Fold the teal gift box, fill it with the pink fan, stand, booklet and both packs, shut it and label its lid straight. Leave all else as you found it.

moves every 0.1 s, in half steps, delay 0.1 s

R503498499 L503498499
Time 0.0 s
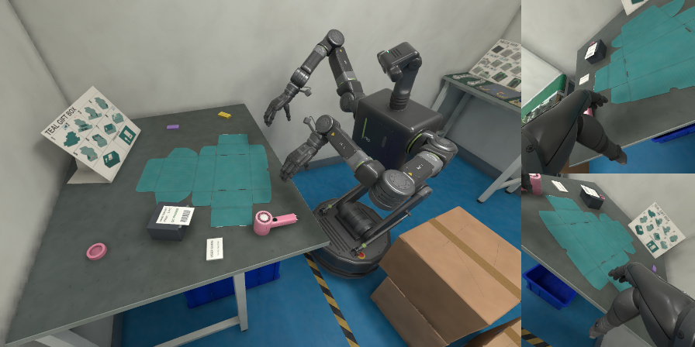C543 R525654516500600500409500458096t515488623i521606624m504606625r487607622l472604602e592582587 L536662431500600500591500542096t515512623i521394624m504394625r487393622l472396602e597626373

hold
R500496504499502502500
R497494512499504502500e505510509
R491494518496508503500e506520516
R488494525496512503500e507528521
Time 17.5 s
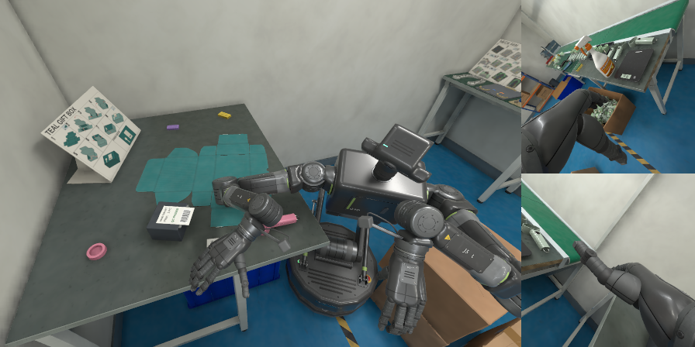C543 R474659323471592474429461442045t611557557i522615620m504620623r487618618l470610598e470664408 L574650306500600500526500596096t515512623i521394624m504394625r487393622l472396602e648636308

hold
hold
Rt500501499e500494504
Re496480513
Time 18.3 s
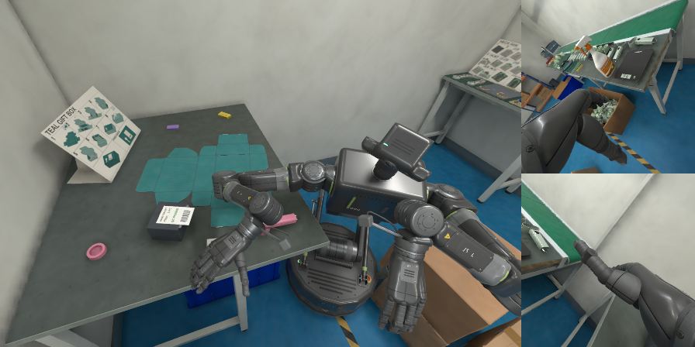C543 R474659323471592475429461442044t611558556i522615620m504620623r487618618l470610598e469657412 L574650306500600500526500596096t515512623i521394624m504394625r487393622l472396602e648636308

Rt500499501e498468517
Rt500499501
Rt500499501e499478511
Re499476511
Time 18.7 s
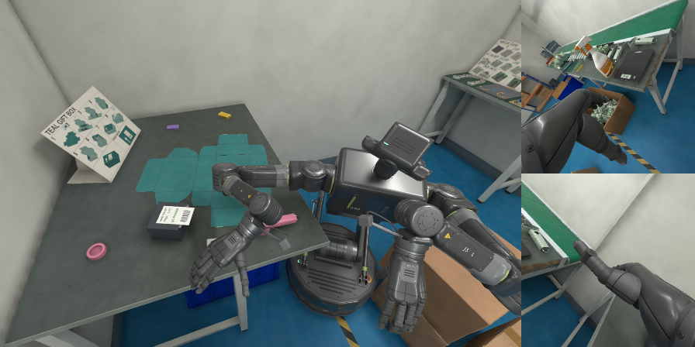C543 R474659323471592475429462441045t611558557i522615620m504620623r487618618l470610598e469651415 L574650306500600500526500596096t515512623i521394624m504394625r487393622l472396602e649636308

Re499472515
hold
Re499476511 L504496502500500500500
Re500478509
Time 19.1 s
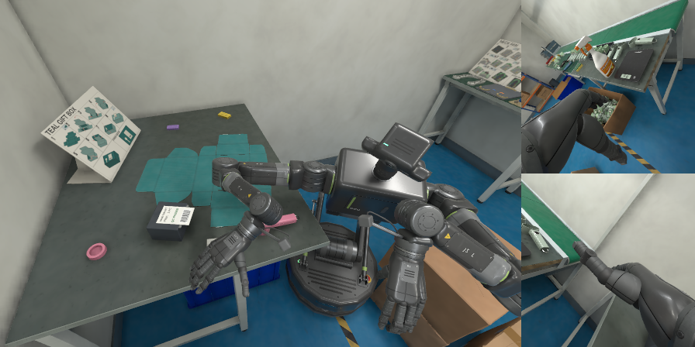C543 R474659323471592475429461442045t611557558i522615620m504620623r487618618l470610598e469647417 L574650306500600500526500596096t515512623i521394624m504394625r487393622l472396602e649636308

Re502476510 L502498501e500498500
Re503478508 Le498502499
Re505476509
Re505474509
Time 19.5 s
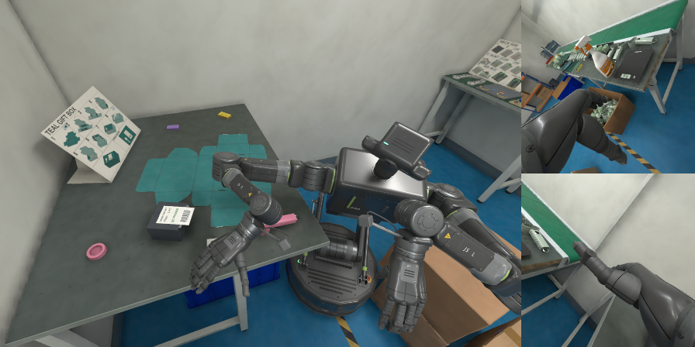C543 R474659323471592475429462441045t611557558i522615620m504620623r487618618l470610598e470641419 L574650306500600500526500596096t515512623i521394624m504394625r487393622l472396602e649636308

hold
hold
hold
hold
hold
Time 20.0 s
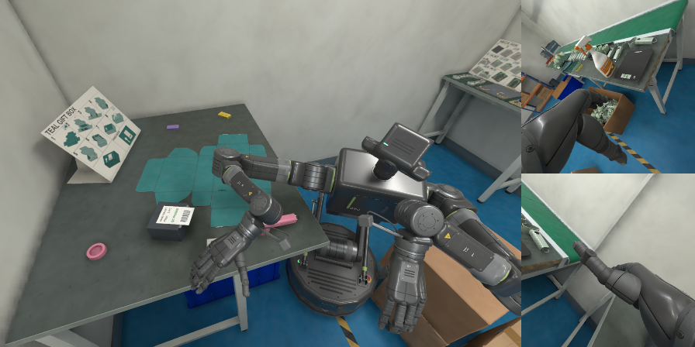C543 R474659323471592475429462441045t611557558i522615620m504620623r487618618l470610598e470640420 L574650306500600500526500596096t515512623i521394624m504394625r487393622l472396602e649636308

R452502521500512500500
R403506540501524498500
R373510552499530497500
R376510551500530500500
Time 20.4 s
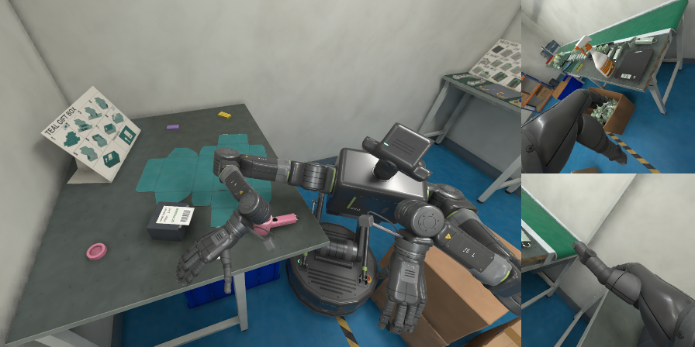C543 R458661329469593479421463451045t611557558i522615620m504620623r487618618l470610598e470645426 L574650306500600500527500596096t515512623i521394624m504394625r487393622l472396602e648636308

R376510551500530500500
R376508551503530499500
R378508550501530498500
R384510547500528500500
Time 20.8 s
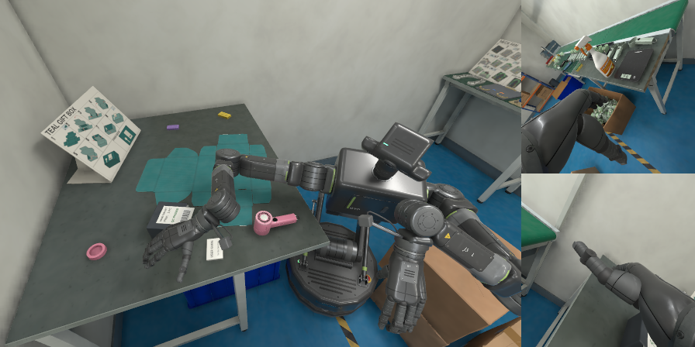C543 R432663339467593486412465468045t611557558i522616620m504620623r487618618l470610598e470649431 L574650306500600500526500596096t515512623i521394624m504394625r487393622l472396602e649636308

R390514545500526500500
R398518542502524501500
R408520538502522501500
R417522533499522502500
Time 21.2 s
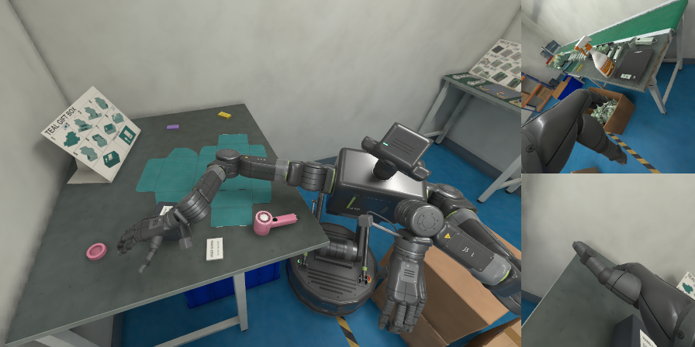C543 R410668348466594493408466483045t611557558i522616620m504620623r487618618l470610598e470650431 L574650306500600500526500596096t515512623i521394624m504394625r487393622l472396602e649636308

R421524531499520502500
R423524532499520502500e496488480
R423526532500518500500e497486474
R423524532500518500500e496486467
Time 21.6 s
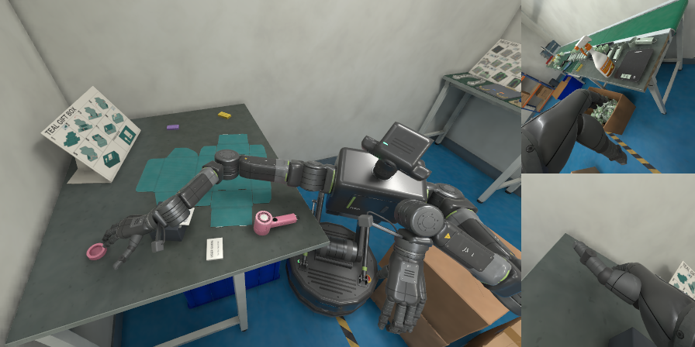C543 R394673355466594498406466497045t611557558i522616620m504620623r487618618l470610598e470648427 L574650306500600500526500596096t515512623i521394624m504394625r487393622l472396602e649635308

R424528530502518501500e497488461
R430524526500518500500e495484455
R454514518499512502500
hold
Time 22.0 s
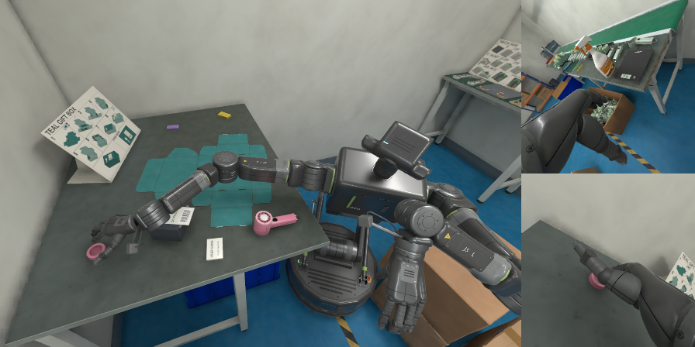C543 R380679360467594502406467507045t611557558i522616620m504620623r487618618l470610598e469646420 L574651306500600500526500596096t515512623i521394624m504394625r487393622l472396602e649636308

hold
hold
hold
hold
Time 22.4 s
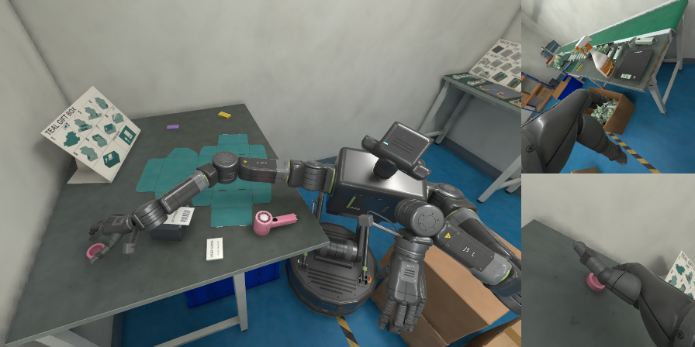C543 R379679360466594502406466507045t611557558i522616620m504620623r487618618l470610598e469646420 L574650306500600500526500596096t515512623i521394624m504394625r487393622l472396602e649635308

hold
hold
R503496499
hold
hold
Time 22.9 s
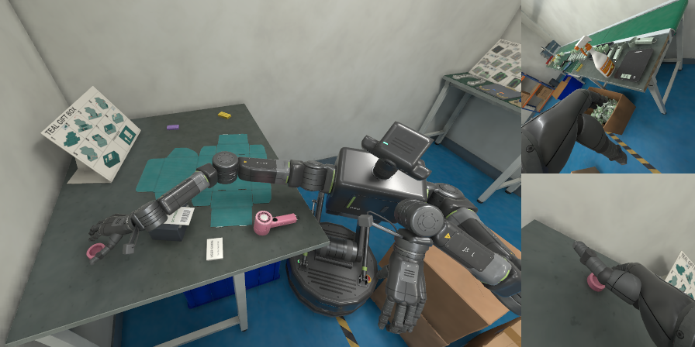C543 R379679360466594502406466507045t611557558i522616620m504620623r487618618l470610598e469646420 L574650306500600500526500596096t515512623i521394624m504394625r487393622l472396602e649636308

hold
R486514493
R466532484
R455542478
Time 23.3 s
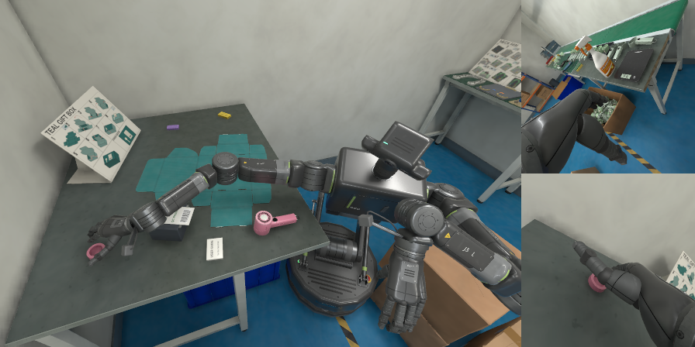C543 R376682358466594502406466507045t611557558i522616620m504620623r487618618l470610598e469646415 L574650306500600500526500596096t515512623i521394624m504394625r487393622l472396602e649636308

R458540477
R472534484
R487528494499498502500
R499524502
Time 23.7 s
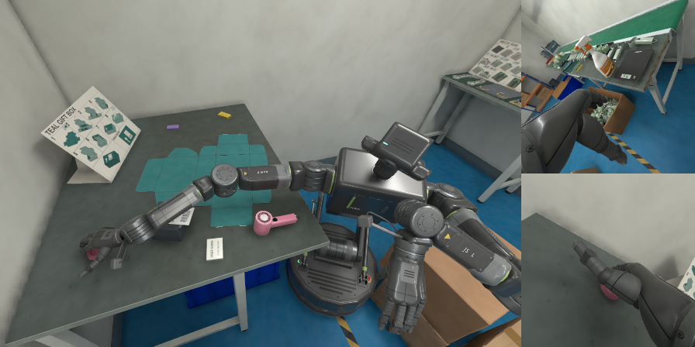C543 R369690355466594502406466507045t611557558i522616620m504620623r487618618l470610598e470648404 L574650306500600500526500596096t515512623i521394624m504394625r487393622l472396602e649636308

R503522504
R504512502
hold
Ri501504498
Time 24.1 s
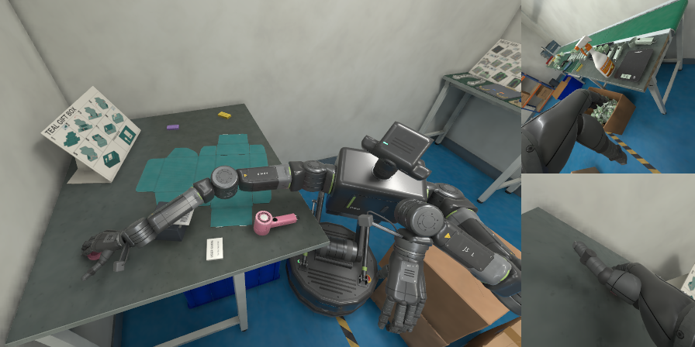C543 R369694355466594502406466507046t611557558i522616619m504620623r487618618l470610598e470649403 L574650306500600500526500596096t515512623i521394624m504394625r487393622l472396602e649635308

Ri501506497
hold
Ri500499500
hold
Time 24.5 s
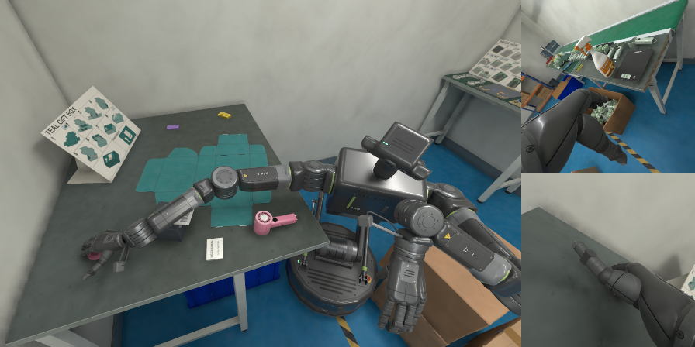C543 R369694355466594502406466507047t611557558i523620618m504620623r487618618l470610598e470649403 L574650306500600500526500596096t515512623i521394624m504394625r487393622l472396602e649636308

R505496504i500498501
Ri500502499
Ri500506497
R504496502i499506497
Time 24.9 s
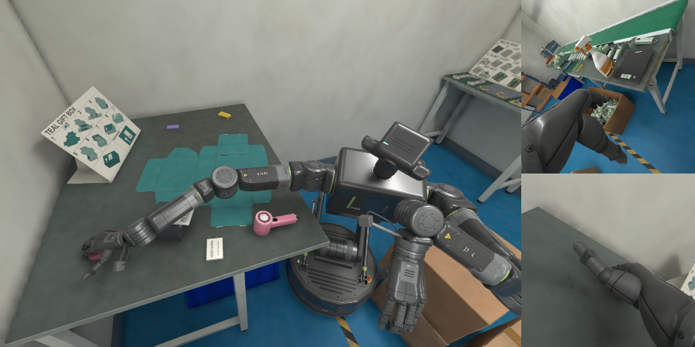C543 R369694355466594502406466507047t611557558i523618619m504620623r487618618l470610598e470649404 L574650306500600500526500596096t515512623i521394624m504394625r487393622l472396602e649636308

Ri500501499
Ri500498501
R514494498i500497502
R530494497501502498500
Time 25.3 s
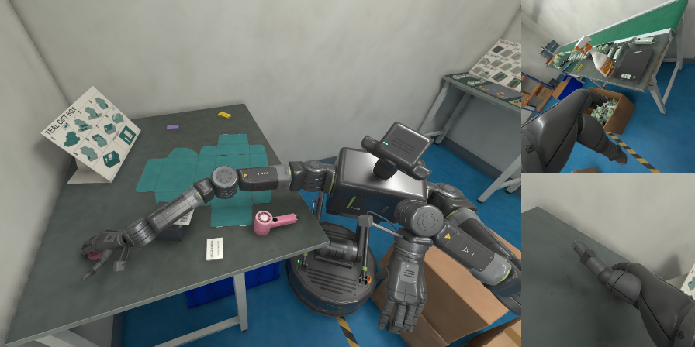C543 R370694355466594502406466507047t611557558i522619618m504620623r487618618l470610598e470649405 L574650306500600500526500596096t515512623i521394624m504394625r487393622l472396602e649636308

R543494494499504497500
R545494495499504497500
R546496493500502496500e498494519
R546496493500502496500e498492514
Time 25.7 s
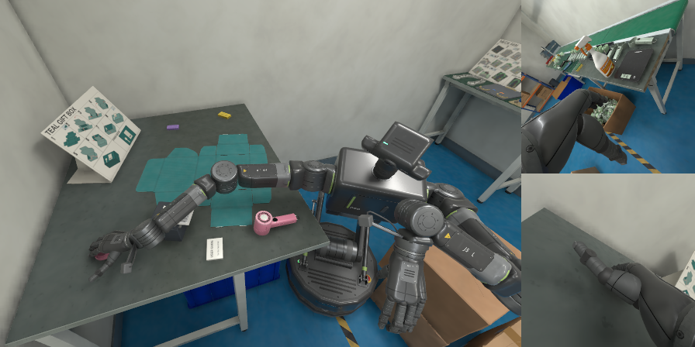C543 R378693353468595502406467509047t611557558i522618619m504620623r487618618l470610598e469648411 L574650306500600500526500596096t515512623i521394624m504394625r487393622l472396602e649636308

R546496493500502496500
R546494493499502497500
R547494494499504497500
R550496493500504496500
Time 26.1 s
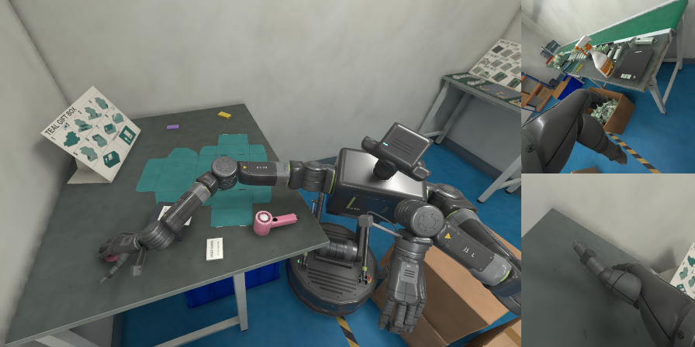C543 R387693352469595503405469511047t611557558i522618619m504620623r487619618l470610598e469647415 L574650306500600500526500596096t515512623i521394624m504394625r487393622l472396602e649636308

R553494492
R555494491500502496500
R559494493
R562494490500500496500
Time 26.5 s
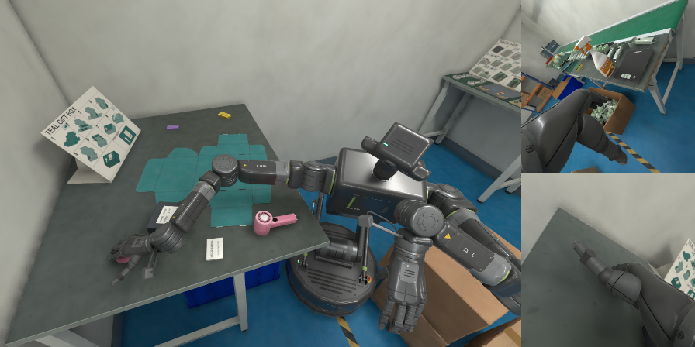C543 R398693350472596503405472512047t611557558i522618619m504620623r487619618l470610598e469648418 L574650306500600500526500596096t515512623i521394624m504394625r487393622l472396602e649636308

R564496491500500496500
R564496491
R564496491500500496500
R564496491e498494499
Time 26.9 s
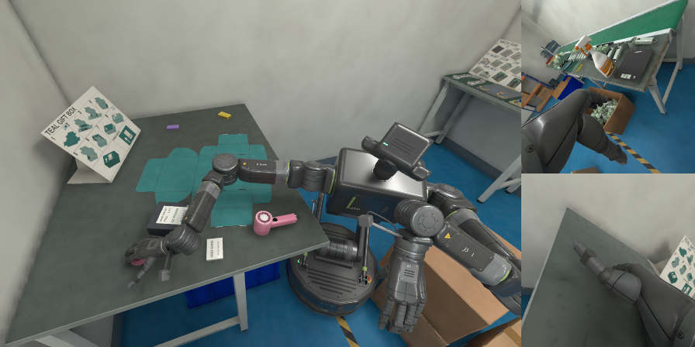C543 R411692348474596503404474512047t611557558i522618619m504620623r487619618l470610598e469648421 L574650306500600500526500596096t515512623i521394624m504394625r487393622l472396602e649636308

R563496493500502496500e501492498
R564494491e500492496
R564494491500500496500
R564494491
